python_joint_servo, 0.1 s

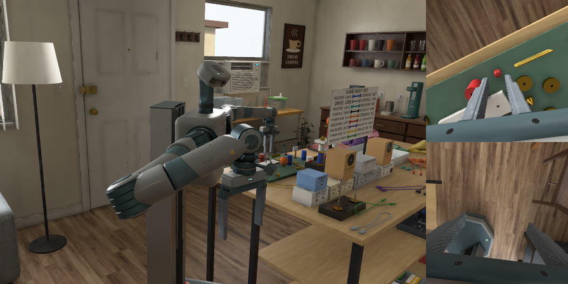R joints 113 104 -84 130 104 -115 68, 283 -542 235, 0 -1 -100, -63 -78 0, 128. L joints 100 98 -103 61 -89 87 -93, 292 895 80, 0 -2 -100, 82 57 -1, 34. Torso joints 655. Base. Camera 376 -1464 712, -19 95 -24, 98 20 3
right.servo_j([1.971, 1.815, -1.471, 2.276, 1.823, -2.001, 1.192])
right.gripper.move(0.128)
left.servo_j([1.745, 1.712, -1.791, 1.057, -1.555, 1.524, -1.617])
left.gripper.move(0.034)
torso.move(0.655)
base.move(0.000, 0.000, 0.000)

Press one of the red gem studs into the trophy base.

left.servo_j([1.727, 1.706, -1.818, 1.048, -1.542, 1.480, -1.621])
